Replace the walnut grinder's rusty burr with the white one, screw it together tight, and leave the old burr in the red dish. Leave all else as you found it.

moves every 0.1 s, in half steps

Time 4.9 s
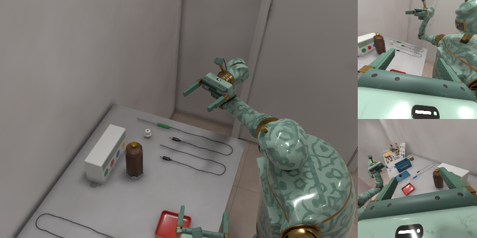C543 R528721502428516432433510573110e570776573 L533736402512514598599503487110e556794337

hold
R503494501 L503494501e504494495
R504484500e521480509 L504486500e514478483
R506472499e535464515 L506472499e522460477
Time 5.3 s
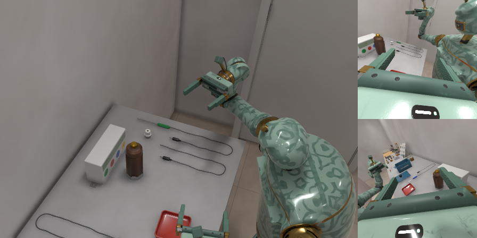C543 R528719502428516432433510573110e572775574 L533734402512514598599503487110e557792336

R507460501501500502500e540452515 L506460499499500503500e526446477
R505450502e538444511 L504450500e525436482
R503442501e536434512 L503444501e521430484
R504448498e530440509 L502448499e519436490
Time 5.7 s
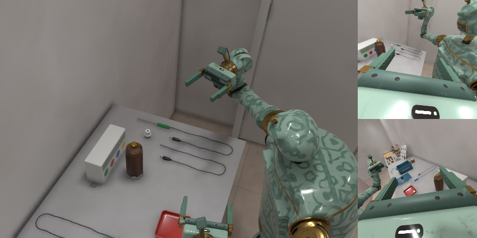C543 R529708503428515432433509573110e580762576 L534723402512514598599504487110e561778332

R502452499e526446506 L500452500e519442492
R500456500e525450505 L500456500e518444495
R501454502e522450504 L501456502e518446495
R502454499e520450503 L502456499e516446496
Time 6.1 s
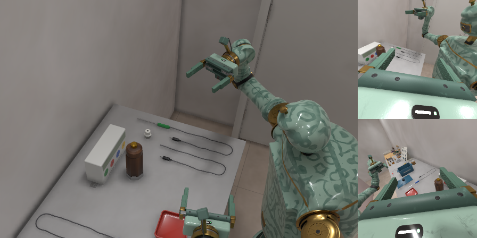C543 R529699503428515432433509573110e585751577 L534714402512514598599504487110e565766331

R500456500e520450503 L500456500e514446497
R500458500e520452503 L500458500e514446497
R500458500e519452501 L500458500e514448497
R500458500e517452502 L500460500e514448497
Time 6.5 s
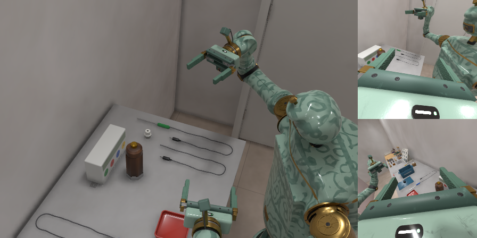C543 R529690502428516432433509573110e588740578 L534705402513514598599504487110e568755330

R500458500e517452502 L500458500e512448498
R500458500e516454500 L500460500e512450498
R500458500e514452501 L500458500e512448498
R500460500e515452503 L498460501e512448498
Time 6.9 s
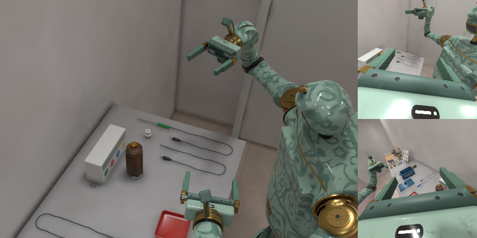C543 R529681502428516432433509573110e592730578 L534696402512514598599504487110e570744330

R498466501499500498500e520454503 L498466501e514452497
R497476499e521462505 L497478499499500498500e514460497
R497490499e515478503 Le511478494
Re508492502 L500498500
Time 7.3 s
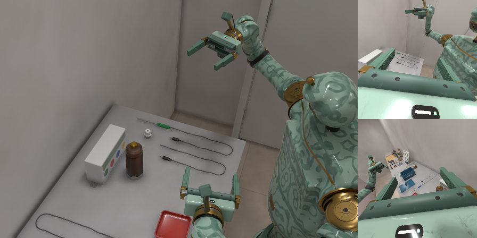C543 R528678502428516432433510573110e595722579 L533693402513514598599503487110e573736329

hold
R501496502
hold
hold
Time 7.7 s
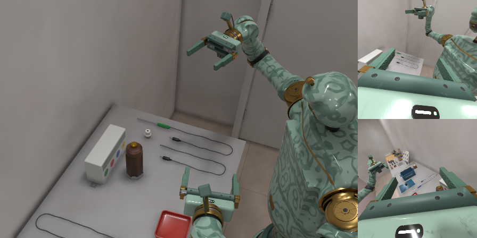C543 R528677502428516432433510573110e596722579 L533693402513514598599503487110e573736329

B502500497
B506501492
B510502485
B515503479
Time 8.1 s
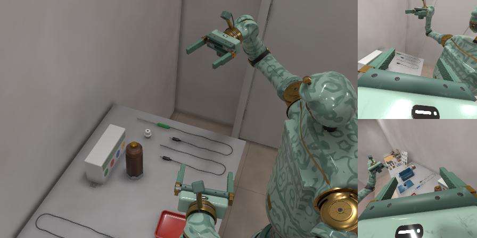C543 R527677505426516434435510575110e597722579 L529693405515514598599503484110e568736330

B519504473
B523504469
B526504465
B528504462
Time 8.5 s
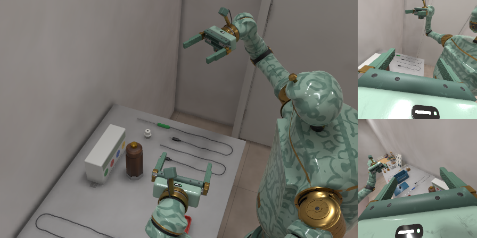C543 R523677513420516441442510581110e599722581 L516693413525514596597503475110e549736335

B529505460
B529505459
B528504460
B526504463
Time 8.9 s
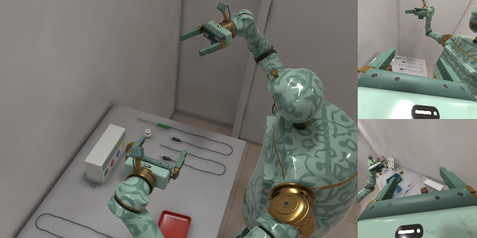C543 R520677524414516451452510587110e603722583 L501693426536514592593503464110e525736344

B524504467
B521504471
B517503476
L502498499 B512502483
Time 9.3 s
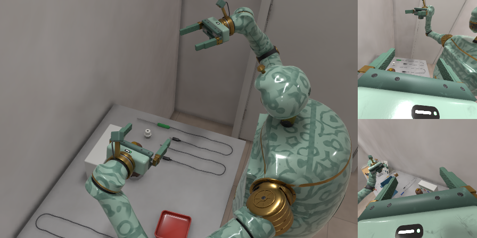C543 R518677532411516458459510591110e607722583 L491693436543514589590503456110e508736353

B508501489
hold
hold
hold
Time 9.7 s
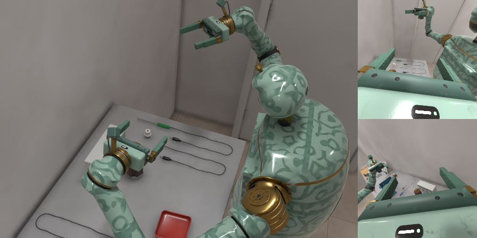C543 R518677534410516459460510591110e607722584 L490693437544514589589503455110e504736355

hold
hold
R503498496500500500460 L501498502500500500488
R512496480495500496460 L508494507
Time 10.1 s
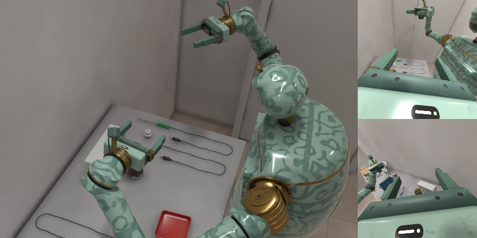C543 R518677533410516459460510591074e607722584 L490692438544514589589503455098e504736355

R524490455492502489460 L519490515498498501500
R538484427485504481476 L529486525496494502500
R550482403480506475500 L537484535496492500500
R556482388476508468500 L541492546494488501500
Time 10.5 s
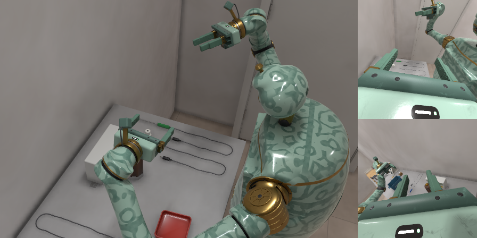C543 R527674517412525460467527590046e599715584 L497690444540517590591502459098e503735356

R555484382470512462500 L541506555494484501500
R553490379465516453500 L530534552494482501500
R546498378461522448500 L516560542493480499500
R532508387459528445500 L500578530493482499500
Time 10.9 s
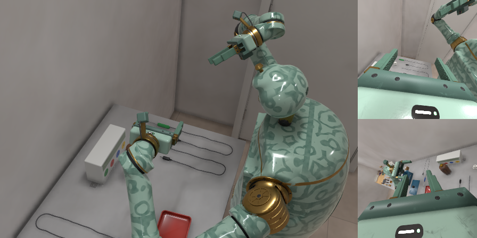C543 R536673492418544464494557582046e577691574 L502699454528522593596501471098e503737357

R517520400461532444500 L489584522496484500500
R501532418461536444500 L483586518496488502500
R486542432462540446500 L481586515496488502500
R470552448464544446500 L479584511496488500500
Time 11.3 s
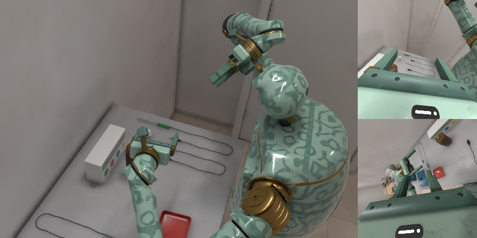C543 R535681475431566470540570559046e562676557 L498716458519524595598501480098e509745353

R458560459467546447500 L477584508497490499500
R445572473471550450500 L474584507497490499500
R433580486473552451500e443550465 L472584508498490501500
R423586496477554453500 L474582507498492501500
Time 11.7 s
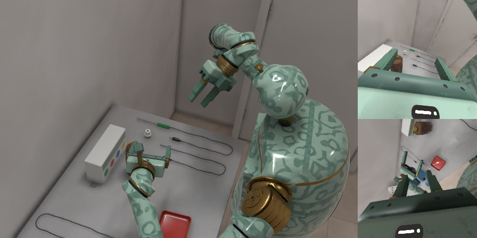C543 R523696470449583477580556523046e549682548 L493734459513525596599500487098e515752351

R416590504481556456500 L474582507498492501500
R412592513485556460500 L473582505497492499500
R410592519489554463500 L473582505499492498500
R411592525493552465500 L472582506500492500500
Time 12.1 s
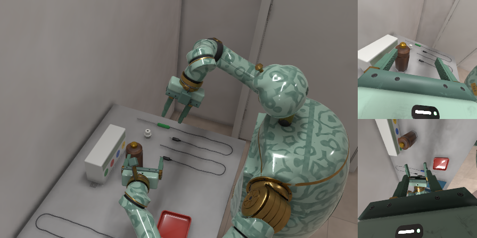C543 R504716473468594485594530483046e542694544 L487751461508526596600500492098e520759351

R410592528495552469500 L472582508498492501500
R411592532498552471500 L472580508498492501500
R412590536499552473500 L473578510500490500500e520536521
R417590536502552474500 L476572511500492500500
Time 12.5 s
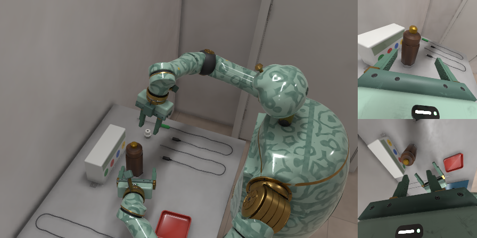C543 R486735479485599493585509448046e537703538 L481768463502526597600500498098e524765354

R425586534505552475500 L478560514500492500500
R446568527507546478500 L483546514500492500500
R469546519506536486500 L490532515500494500500
R485522510503520494500 L497516511
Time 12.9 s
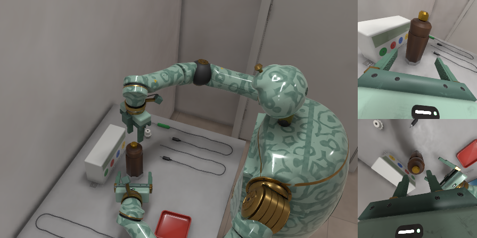C543 R477749484500600500566500425046e533708529 L477777466498526597600500503098e526770358

R496508505501508497500 L499506507500498500500
hold
hold
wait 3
L503498501
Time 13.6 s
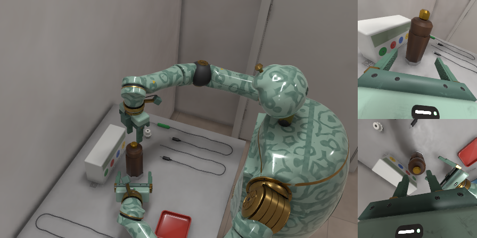C543 R476749484500600500565500424046e532708528 L477777466497526597600500503098e526770359

hold
L502498499
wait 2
R500508500 L499502519500500500484
R500518500 L498506539
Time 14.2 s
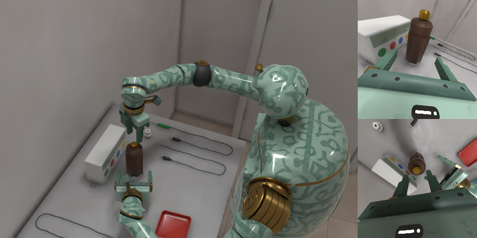C543 R476750484500600500565500424046e532709528 L477778468497525597600500503084e525771360

R498528501 L496510561498498501500
R498532501 L495512571
R498534501502500499500 L494514578
R500534500 L497514574500498500500
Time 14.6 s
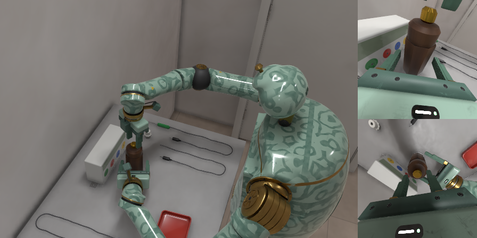C543 R476757484501600501565500424046e532713528 L475781483496526597600500504082e521773372

R499528498 L497512558
R502522499 L498508542
R502512499 L499506523
R500504500
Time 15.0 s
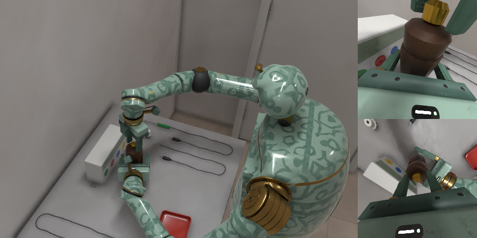C543 R476761484501600501565500424046e532716528 L475783491495526596600500505082e520773380

hold
hold
hold
L500498500500500500460
L502498499500500500460
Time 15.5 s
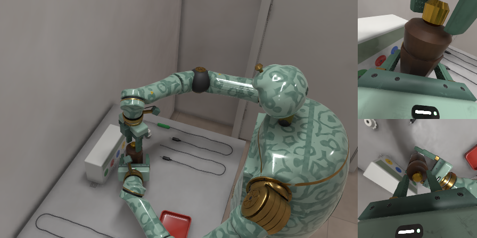C543 R475761484501600501565500424046e532716528 L475782491495526596600500505073e520773380

L503498501501500502460
L503500501501500502490
L503500501500500500490
L503500501500500500490
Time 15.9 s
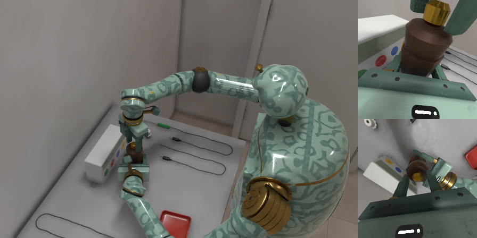C543 R475761484501600501565500424046e532716528 L475782491495526596600500505062e520773381

hold
hold
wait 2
R504498500500500500488 L502502499
R504498500500500500460
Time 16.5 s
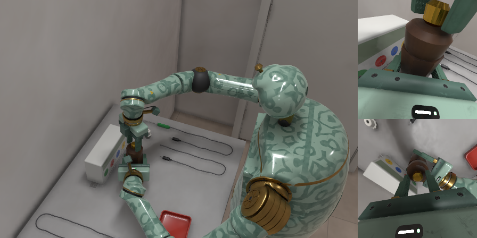C543 R476761484501600501565500424034e532716528 L475782491495526597600500505062e520773380

R504498500500500500466 L503504501
hold
hold
R503498501500498500500
R503498501500484500500
